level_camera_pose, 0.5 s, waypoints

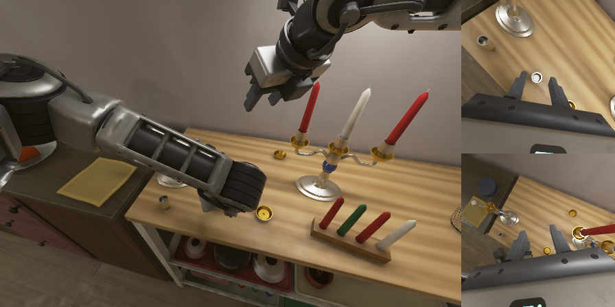R 61 176 343, -24 83 51, 91 0 42, 46. L -28 397 279, -21 83 52, 93 0 38, 45. Base. Head -5 43. Camera 480, 0 68 74, 100 0 0
R515544336476583551591500542046 L493599320479583552593500538045 B500500500 E500500

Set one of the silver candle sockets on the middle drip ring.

L492613322479583552593500538045
